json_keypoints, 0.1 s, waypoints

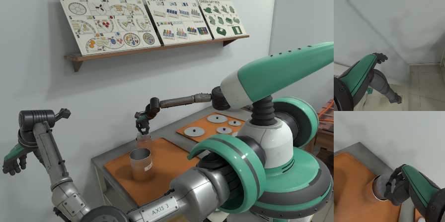R 678 60 140, 2 1 -100, 99 10 3, 3, tips 18 34 106, 18 59 109, 7 45 62, -10 43 56, -22 42 51. L 470 575 292, 1 0 -100, -85 -53 -1, 96, tips 15 21 118, 21 -114 119, 4 -115 120, -12 -115 117, -28 -112 97. Base. Camera -188 558 664, 73 -58 -37, -64 -76 -7
{"right": {"points": [675.0, 58.7, 259.9, 666.6, 58.5, 139.7, 689.4, 60.8, 140.2], "thumb": [18.3, 34.3, 106.3], "index": [18.1, 59.4, 108.8], "middle": [6.6, 45.2, 62.3], "ring": [-10.4, 42.8, 56.0], "little": [-22.0, 42.1, 51.2]}, "left": {"points": [469.5, 575.0, 412.2, 420.8, 544.6, 291.9, 519.4, 605.8, 292.5], "thumb": [14.8, 21.2, 118.5], "index": [20.8, -114.1, 119.4], "middle": [3.9, -115.3, 119.9], "ring": [-12.3, -115.1, 116.9], "little": [-27.8, -112.0, 96.8]}, "base": [0.0, 0.0, 0.000]}

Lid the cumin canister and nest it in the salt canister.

{"right": {"points": [676.0, 58.2, 230.1, 668.8, 58.3, 109.9, 688.7, 60.3, 110.4], "thumb": [20.7, 52.2, 96.3], "index": [22.2, 40.8, 96.9], "middle": [6.6, 45.3, 62.3], "ring": [-9.7, 42.2, 55.6], "little": [-21.4, 41.3, 51.8]}, "left": {"points": [468.5, 574.7, 412.4, 420.0, 545.0, 291.9, 518.4, 606.2, 292.9], "thumb": [14.9, 21.2, 118.4], "index": [20.8, -114.0, 119.4], "middle": [3.9, -115.3, 120.4], "little": [-27.8, -112.7, 96.4]}, "base": [0.0, 0.4, 0.000]}
